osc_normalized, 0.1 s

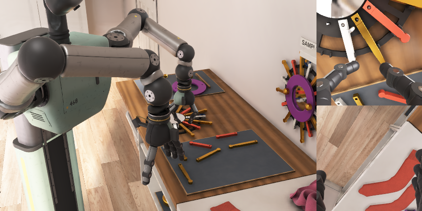R 479 -74 269, 0 0 -100, 0 100 0, 126, tips 0 -75 145, 23 74 147, 0 74 147, -23 74 147. L 200 521 69, -1 -1 -100, 90 43 -1, 29, tips 0 25 145, 23 -102 129, 0 -22 147, -23 -101 131. Base. Camera 1048 -889 939, -52 74 -43, 83 56 -4

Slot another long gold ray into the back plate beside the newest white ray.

[0.002, 0.001, -0.001, 0.000, 0.000, 0.000, -1.00, 0.000, 0.000, 0.000, 0.000, 0.000, 0.000, 0.000, 0.000, 0.000, 0.000, 0.000, 0.000, 0.153, 0.023, 0.001, -0.002, 0.003, -0.154, 0.54, 0.000, 0.000, 0.000, 0.000, 0.000, 0.000, 0.000, 0.000, 0.000, 0.000, 0.000, 0.000, 0.000, 0.000, 0.000]
